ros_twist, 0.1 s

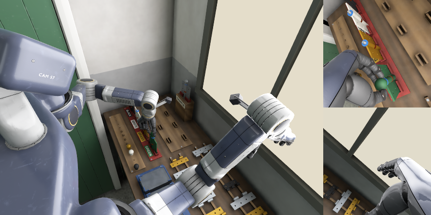R 581 -199 1259, 0 0 -100, 100 0 0, 96, tips 15 -12 123, 21 106 124, 4 106 125, -13 107 122, -28 104 102. L 441 244 990, -3 -41 -91, -5 -91 41, 19, tips 16 -27 124, 24 -62 125, 6 -61 125, -10 -41 64, -21 -39 57. Base. Camera 111 -338 1749, 42 63 -66, 83 -55 0

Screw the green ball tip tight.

right_twist: {linear: {x: 0.000, y: 0.000, z: 0.000}, angular: {x: 0.00, y: 0.00, z: 0.00}}
right_gripper: {position: 0.096}
right_thumb: {thumb_x: 0.000, thumb_y: 0.000, thumb_z: 0.000}
right_index: {index_x: 0.000, index_y: 0.000, index_z: 0.000}
right_middle: {middle_x: 0.000, middle_y: 0.000, middle_z: 0.000}
right_ring: {ring_x: 0.000, ring_y: 0.000, ring_z: 0.000}
right_little: {little_x: 0.000, little_y: 0.000, little_z: 0.000}
left_twist: {linear: {x: 0.007, y: -0.002, z: 0.003}, angular: {x: 0.00, y: 0.02, z: -2.13}}
left_gripper: {position: 0.004}
left_thumb: {thumb_x: 0.000, thumb_y: 0.000, thumb_z: 0.000}
left_index: {index_x: 0.000, index_y: 0.000, index_z: 0.000}
left_middle: {middle_x: 0.000, middle_y: 0.000, middle_z: 0.000}
left_ring: {ring_x: 0.000, ring_y: 0.000, ring_z: 0.000}
left_little: {little_x: 0.000, little_y: 0.000, little_z: 0.000}
cmd_vel: {linear: {x: 0.000, y: 0.000}, angular: {z: 0.00}}
